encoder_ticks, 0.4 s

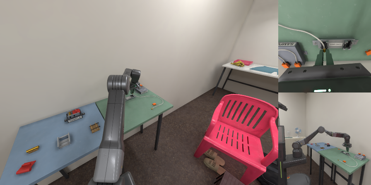R joints 32 61 31 13 73 136, 704 -417 65, 32 5 -95, -17 98 -1, 8. Torso joints 346. Base. Camera -89 -46 591, 74 -42 -52, -49 -87 0
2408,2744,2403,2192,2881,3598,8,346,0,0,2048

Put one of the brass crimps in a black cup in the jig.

2404,2742,2423,2190,2843,3652,5,346,0,0,2048
